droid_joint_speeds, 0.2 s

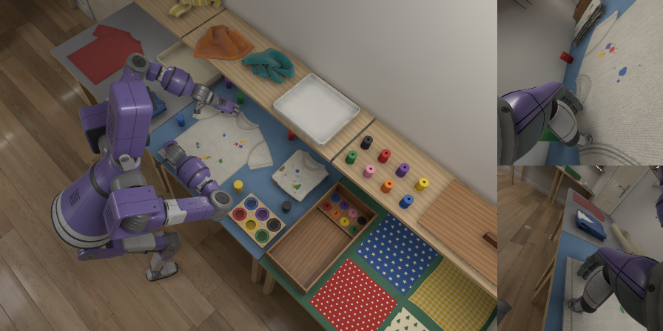R joints 96 8 -99 118 -136 57 -154, 264 178 737, 0 2 -100, 1 100 2, 49, tips 15 15 124, 21 79 125, 4 79 125, -12 80 122. L joints 117 63 -113 94 -129 23 -167, 599 312 738, 27 25 -93, -76 64 -5, 50, tips 15 -14 125, 21 -79 125, 4 -79 126, -12 -80 122. Torso joints 321. Base. Camera 230 -779 2353, 19 43 -88, 92 -39 1

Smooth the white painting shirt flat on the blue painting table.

[-0.02, 0.00, -0.02, -0.03, -0.02, -0.02, -0.01, 0.49, 0.000, 0.000, 0.000, 0.000, 0.000, 0.000, 0.000, 0.000, 0.000, 0.000, 0.000, 0.000, -0.04, -0.02, 0.01, -0.03, -0.03, -0.02, 0.02, 0.48, 0.000, 0.000, 0.000, 0.000, 0.000, 0.000, 0.000, 0.000, 0.000, 0.000, 0.000, 0.000, 0.000, 0.000, 0.000, 0.00]
